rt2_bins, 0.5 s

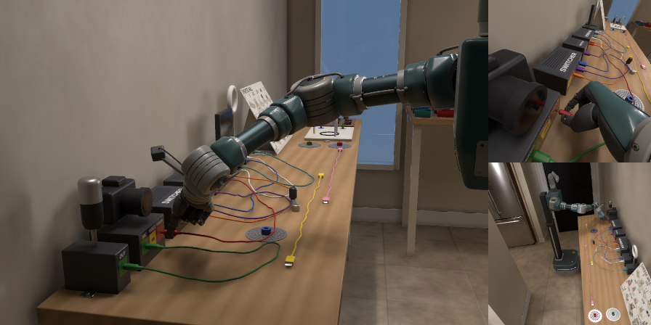R 668 -54 54, 48 8 -87, 16 -99 0, 1, tips 17 34 125, 17 55 125, 7 45 63, -10 43 56, -22 42 50. Base. Camera 134 908 454, 35 -91 -23, -94 -35 -2

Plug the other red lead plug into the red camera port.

0 131 128 128 128 128 128 255 129 134 125 129 122 125 128 128 128 128 128 128 128 128 128 128 128 128
